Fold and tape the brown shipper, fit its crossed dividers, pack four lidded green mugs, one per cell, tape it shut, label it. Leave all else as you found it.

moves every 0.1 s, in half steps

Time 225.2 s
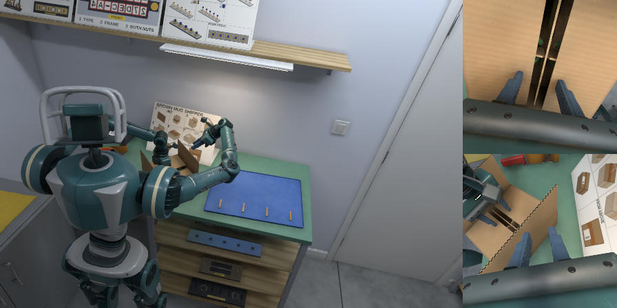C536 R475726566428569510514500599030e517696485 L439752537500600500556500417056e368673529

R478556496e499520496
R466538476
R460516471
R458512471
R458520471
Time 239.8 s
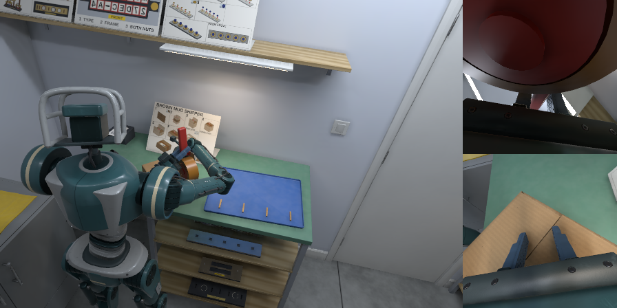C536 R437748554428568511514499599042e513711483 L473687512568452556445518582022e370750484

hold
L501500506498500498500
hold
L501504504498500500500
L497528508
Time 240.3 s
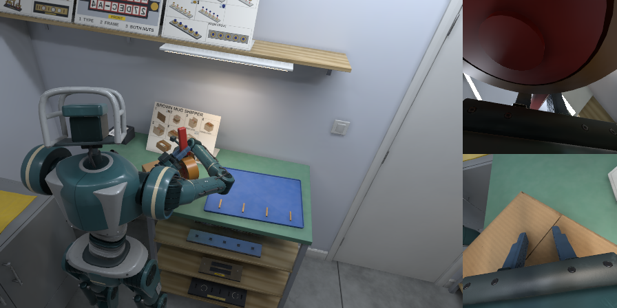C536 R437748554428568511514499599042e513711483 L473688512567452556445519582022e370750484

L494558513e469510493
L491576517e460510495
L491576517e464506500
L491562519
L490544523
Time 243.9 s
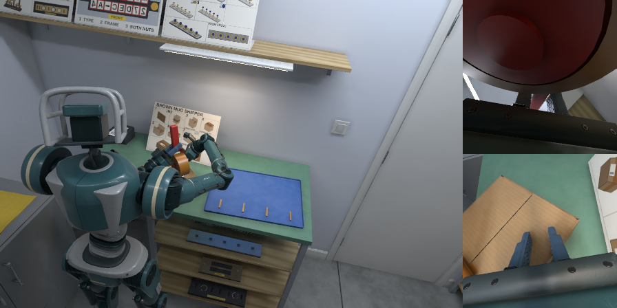C536 R454748564429570510514500599030e512707486 L461696531568452555445516582022e355749491

L461510562496500497500
R502524500 L460510566494500497500
L460510566492500497500
L458512570490498496500
L457512574489498494500
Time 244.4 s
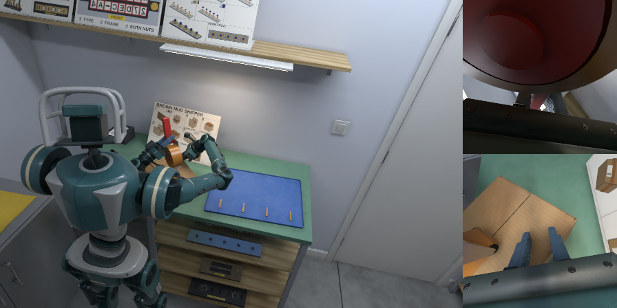C536 R455748564429570511514499599030e512708486 L450696547566452558446523581022e346746495

L454514577485500491500e469488513
L452516581482500489500
L449518583480500488500
L450520581482500489500
L449520583482498489500
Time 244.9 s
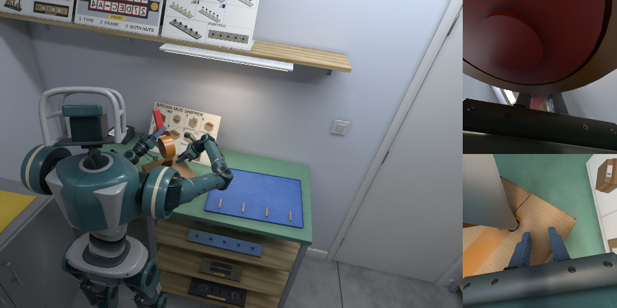C536 R455748564429569511514499599030e512708486 L437698567561455565451543576022e340744497

L450522581481500491500
L450524581481500491500e480486511
L450524581482500489500e484486513
L452526579482498489500e488488512
L452524577482498489500
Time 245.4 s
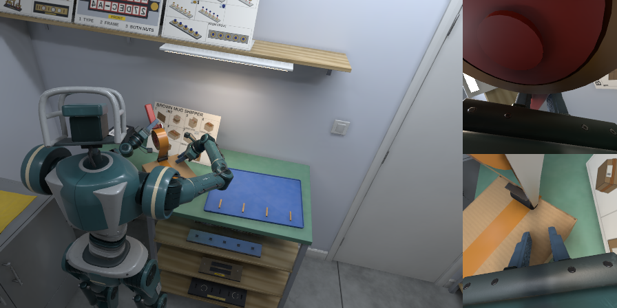C536 R455748564429569511514499599030e512708486 L424702587556461573457562565022e336741500

L455524573478500486500
L455524572472500483500
L455538573467500480500e519506497
L453556575462498475500e541520487
L458580568460498473500e545522483
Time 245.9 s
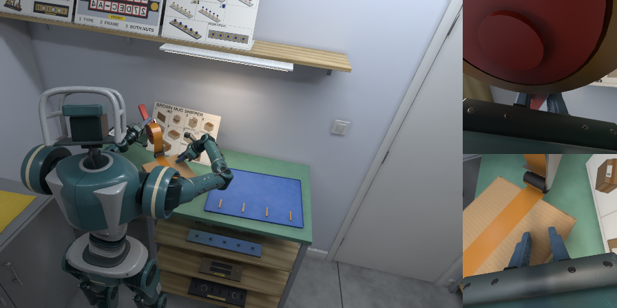C536 R455748565429569511514499599030e512708486 L411713606550474583470584545022e340741500

L463586561460500473500e534510494
L471594550460500475500
L480590535463500478500
L491558519476500486500
L499522508
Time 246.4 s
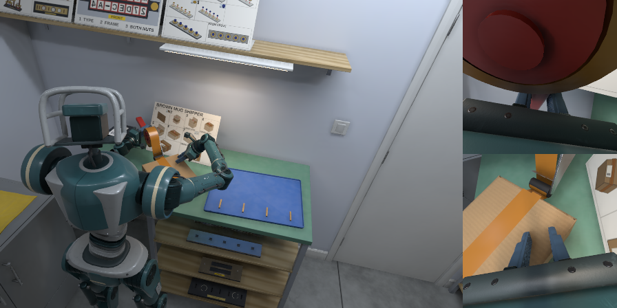C536 R455748565429569511514499599030e512708486 L405732615547488587487597520022e346743499

hold
hold
hold
L502502502498500498500
L505502497
L510502488
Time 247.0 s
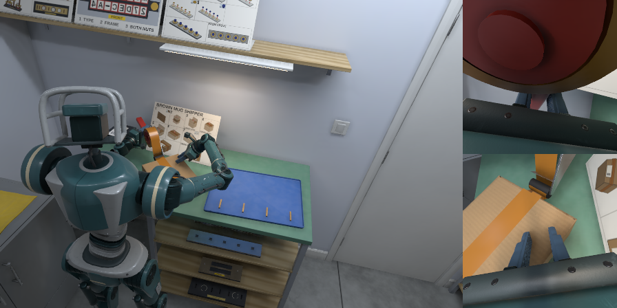C536 R455748565429569511514499599030e512708486 L406732614547488588487597520022e346743499

L513500482
L513502484
L510508490
L509520493
L511528494
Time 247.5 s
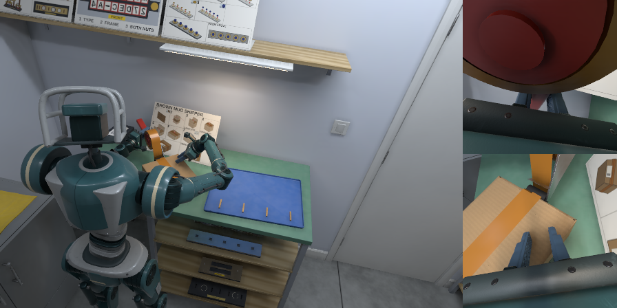C536 R454748565429569511514499599030e512708486 L407734611546488588485597521022e347745497

L511534494
L511534494
L514530492e527510484
L519506485504502503500e521508483
L527468474520502514500e519510481
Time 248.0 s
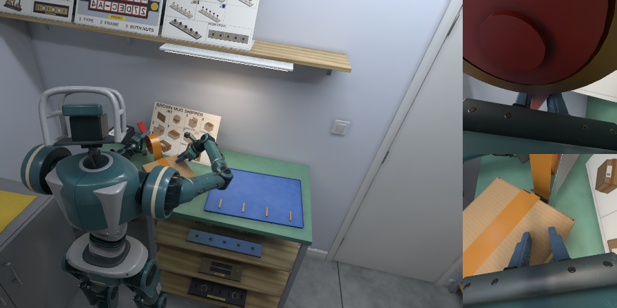C536 R454748565429569511514499599030e512708486 L408738609547485587481595527022e357749491

L532440465531502520500e518510479
L536434457533502520500e518510479
L538438454535502520500e520508475
L541442448535502522500e523508473
L542446444535502522500e525508472
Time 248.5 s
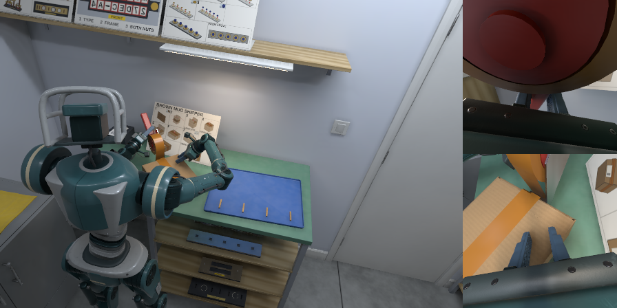C536 R455748565429569511514499599030e512708486 L416721597553467578461572557022e364751485

L542454442535502522500e523508471
L542462446531502520500e514506476
L539474452524502516500e501506482
L522478477513502508500e487502502
L495480517502504500500
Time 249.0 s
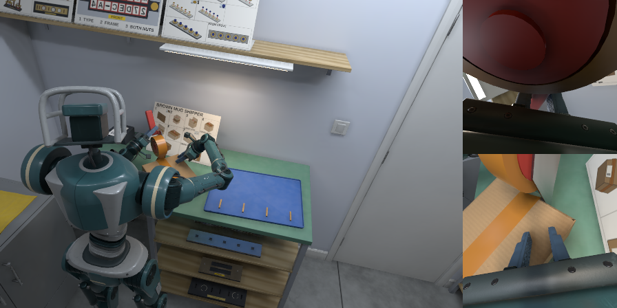C536 R455748565429569511514499599030e512708486 L423712587559458568451548573022e366752480

L476470545
L467458551500500500500
L478440535502498502500
L494416513504500503500
L507400497506500503500
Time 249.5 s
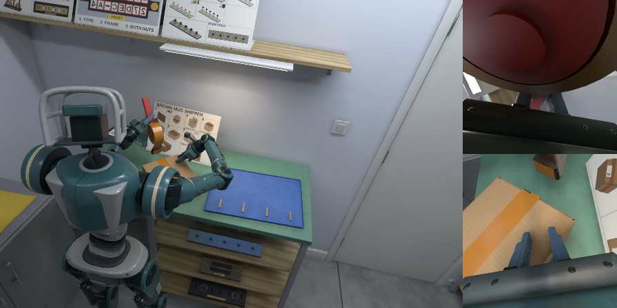C536 R455748565429569511514499599030e512708486 L418696595560457567451546574022e356747494

L510398491506500503500
L505424493504500503500
L500466498
L500494502
hold
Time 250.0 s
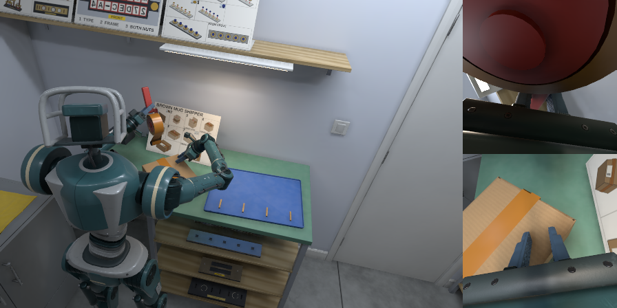C536 R455748565429569511514499599030e512708486 L419683594561457566450543575022e337734507

hold
L501502504500500498500
R501518496 L500504500500504500500
R501496496 L494522477494522511500
R505470493497502495500 L486542451488542520500
